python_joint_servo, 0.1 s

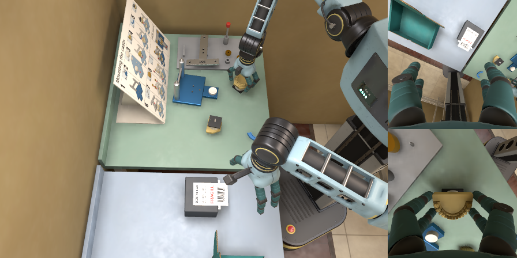R joints 7 103 -66 121 -115 34 105, 223 -438 38, 0 0 -100, -34 94 0, 69, tips 18 -42 131, 19 43 131, -19 40 131, -19 -40 131. L joints 109 13 -94 70 -73 97 -33, 519 32 386, 0 0 -100, 0 -100 0, 112, tips 19 66 131, 19 -66 131, -19 -66 131, -19 66 131. Torso joints 851. Camera 774 197 1139, -22 -42 -88, -90 43 2
right.servo_j([0.127, 1.805, -1.154, 2.115, -1.999, 0.591, 1.839])
right.gripper.move(0.069)
right.move_thumb(0.018, -0.042, 0.131)
right.move_index(0.019, 0.043, 0.131)
right.move_middle(-0.019, 0.040, 0.131)
right.move_ring(-0.019, -0.040, 0.131)
left.servo_j([1.895, 0.230, -1.639, 1.217, -1.277, 1.686, -0.578])
left.gripper.move(0.112)
left.move_thumb(0.019, 0.066, 0.131)
left.move_index(0.019, -0.066, 0.131)
left.move_middle(-0.019, -0.066, 0.131)
left.move_ring(-0.019, 0.066, 0.131)
torso.move(0.851)

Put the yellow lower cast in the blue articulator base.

right.gripper.move(0.055)
right.move_thumb(0.018, -0.038, 0.130)
right.move_index(0.019, 0.037, 0.131)
right.move_middle(-0.019, 0.034, 0.131)
right.move_ring(-0.019, -0.035, 0.131)
